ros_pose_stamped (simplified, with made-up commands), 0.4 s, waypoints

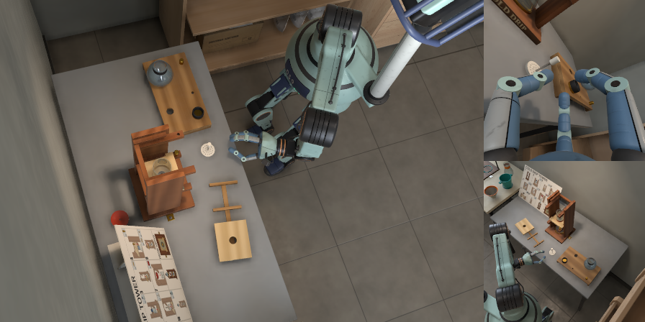R 376 95 79, 81 -59 -7, -48 -72 50, 35, tips 0 -26 147, 22 13 147, -22 13 147. Base. Camera 938 578 1945, -28 -21 -94, -85 51 14
pose: {position: {x: 0.3759, y: 0.0948, z: 0.0793}, orientation: {x: 0.730, y: -0.037, z: 0.573, w: 0.371}}
gripper: {position: 0.0350}
thumb: {thumb_x: 0.0000, thumb_y: -0.0258, thumb_z: 0.1470}
index: {index_x: 0.0218, index_y: 0.0126, index_z: 0.1466}
middle: {middle_x: -0.0222, middle_y: 0.0127, middle_z: 0.1467}
base: {forward: 0.0000, left: 0.0000, turn_left: 0.000}

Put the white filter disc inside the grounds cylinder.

pose: {position: {x: 0.4400, y: 0.0673, z: 0.0704}, orientation: {x: 0.730, y: -0.037, z: 0.572, w: 0.371}}
gripper: {position: 0.0353}
thumb: {thumb_x: 0.0000, thumb_y: -0.0259, thumb_z: 0.1470}
index: {index_x: 0.0222, index_y: 0.0127, index_z: 0.1467}
middle: {middle_x: -0.0226, middle_y: 0.0128, middle_z: 0.1468}
base: {forward: 0.0001, left: 0.0000, turn_left: 0.000}
